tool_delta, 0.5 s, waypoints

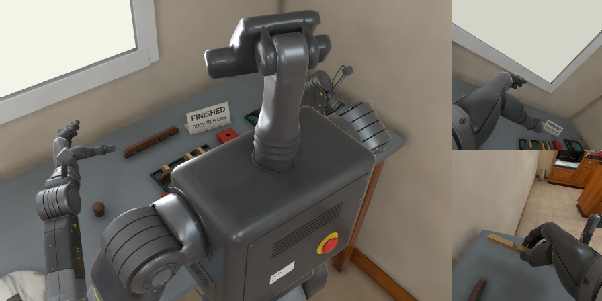R 427 990 1112, 42 87 26, 52 0 -85, 7, tips 15 37 125, 21 59 124, 4 59 124, -10 40 66, -21 39 60. L -306 780 853, 53 22 82, 81 13 -57, 96, tips 15 12 123, 21 -106 124, 4 -106 125, -13 -107 122, -28 -104 102. Base. Camera 1057, 1 69 72, 100 -2 0

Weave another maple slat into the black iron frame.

R521501463500500500493t499515495i500493497m501495497r500500500l500500500 L500500500500500500500 B500500500
